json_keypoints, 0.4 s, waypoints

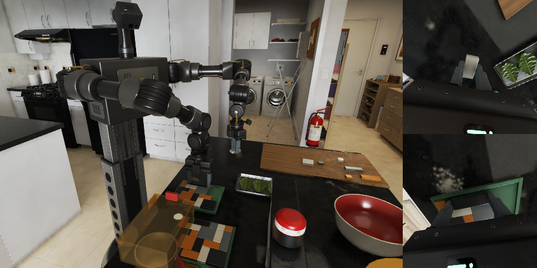R 461 21 938, 0 0 -100, 93 37 0, 77. L 484 279 1012, 0 0 -100, 88 -47 0, 25. Base. Camera 1000 -621 1496, -59 72 -36, 77 63 0
{"right": {"points": [460.9, 21.2, 1058.0, 415.8, 3.2, 938.1, 505.9, 38.8, 938.0]}, "left": {"points": [484.3, 279.3, 1131.9, 503.9, 268.6, 1011.8, 464.5, 289.8, 1011.9]}, "base": [0.0, 0.0, 0.000]}

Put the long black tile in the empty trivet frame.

{"right": {"points": [462.0, 19.9, 1053.3, 419.2, 2.9, 933.4, 504.7, 36.8, 933.2]}, "left": {"points": [484.4, 279.1, 1132.0, 502.2, 269.4, 1012.0, 466.3, 288.7, 1012.0]}}
